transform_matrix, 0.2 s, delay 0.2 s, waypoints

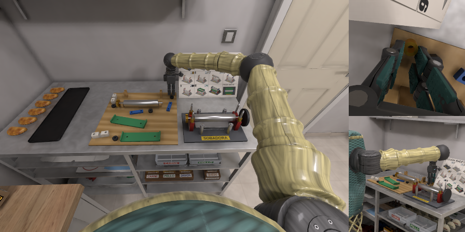R 931 -279 897, 0 0 -100, -95 31 0, 20. Base. Head -19 45. Camera 127 -27 1498, 66 -23 -71, -32 -95 0
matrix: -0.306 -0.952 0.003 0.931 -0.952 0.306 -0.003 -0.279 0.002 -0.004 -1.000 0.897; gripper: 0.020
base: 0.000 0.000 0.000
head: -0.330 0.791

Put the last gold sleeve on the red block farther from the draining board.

matrix: -0.312 -0.950 -0.003 0.931 -0.950 0.312 0.001 -0.279 0.000 0.003 -1.000 0.943; gripper: 0.011
head: -0.322 0.790
